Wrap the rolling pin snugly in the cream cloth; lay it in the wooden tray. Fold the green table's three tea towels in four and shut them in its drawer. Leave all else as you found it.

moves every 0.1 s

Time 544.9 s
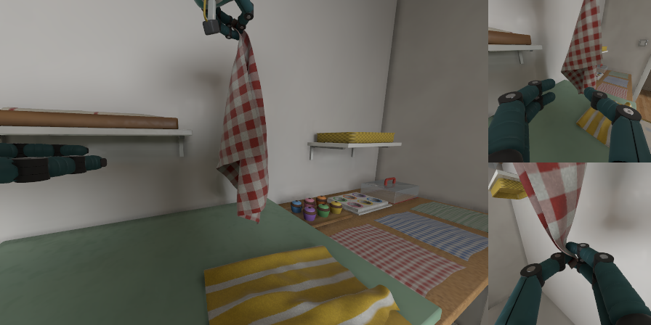C509 R495437350529503596404500529000t500497644i512502648m488500646e550416285 L446506299552505585585500448044t500531645i512470646m488470647e375489190 E477509

hold
hold
hold
hold
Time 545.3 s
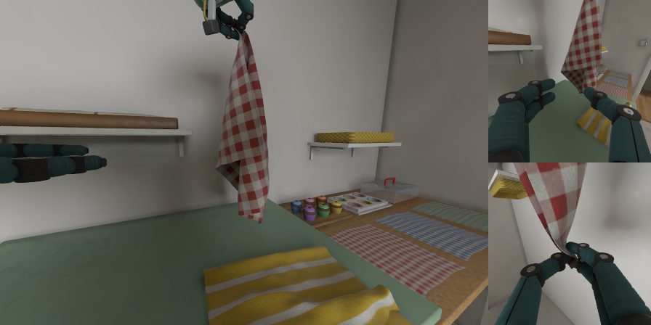C509 R495437350529503596404500529000t500497644i512502648m488500646e550416285 L446506299552505585585500448044t500531645i512470646m488470647e375489190 E477509

hold
hold
hold
hold
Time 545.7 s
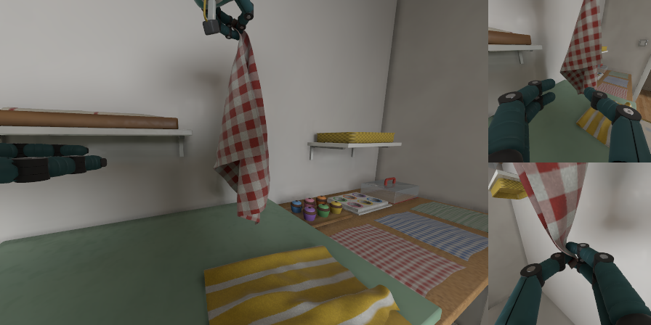C509 R495437350529503596404500529000t500497644i512502648m488500646e550416285 L446506299552505585585500448044t500531645i512470646m488470647e375489190 E477509

hold
hold
hold
hold
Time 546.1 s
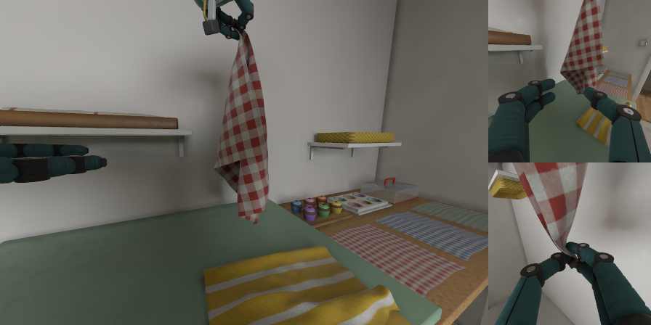C509 R495437350529503596404500529000t500497644i512502648m488500646e550416285 L446506299552505585585500448044t500531645i512470646m488470647e375489190 E477509

hold
hold
hold
hold
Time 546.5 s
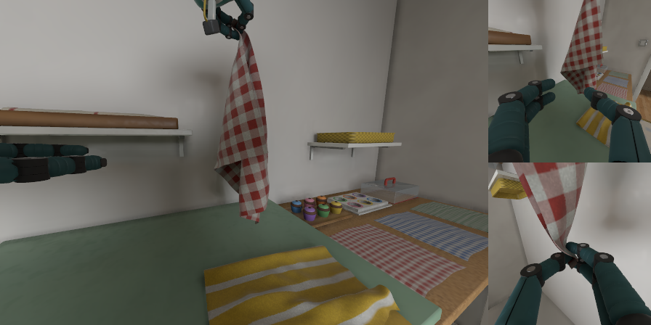C509 R495437350529503596404500529000t500497644i512502648m488500646e550416285 L446506299552505585585500448044t500531645i512470646m488470647e375489190 E477509

hold
hold
hold
hold
